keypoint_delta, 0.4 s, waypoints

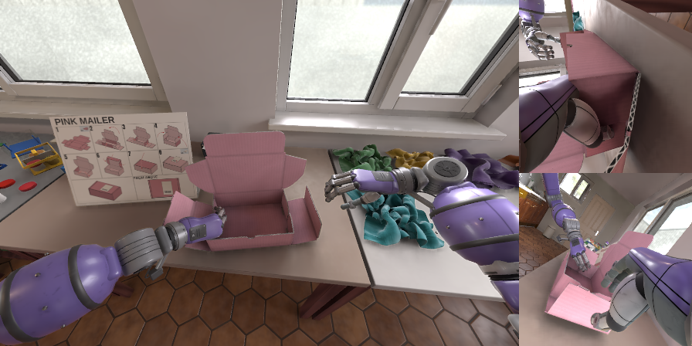R 214 380 292, -54 84 7, -83 -55 11, 44, tips 15 18 124, 21 77 126, 4 76 125, -13 77 122. L -137 471 302, -1 55 83, -100 0 -1, 0, tips 14 -38 123, 20 -50 125, 6 -49 125, -12 -49 121. Base. Head 0 43. Camera 1307, 0 68 73, 100 0 0

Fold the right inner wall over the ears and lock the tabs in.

R499508503504501497509509496t501500500i500500500m500500500r500500500 L498507501499497501499497501t504469485i499520490m499508496r500504498 B500500500
